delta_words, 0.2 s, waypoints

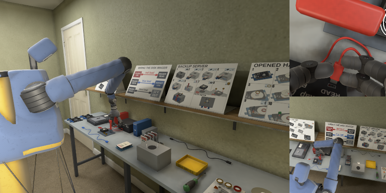R -287 582 1554, 8 100 0, -84 7 54, 9, tips 0 -18 158, 15 14 159, -15 14 161. Base. Camera 621, 0 18 98, 100 3 0

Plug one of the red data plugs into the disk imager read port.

R right 8 away 6 tipnear 2 tipright 2 close 9t500507497i500495498m500493496
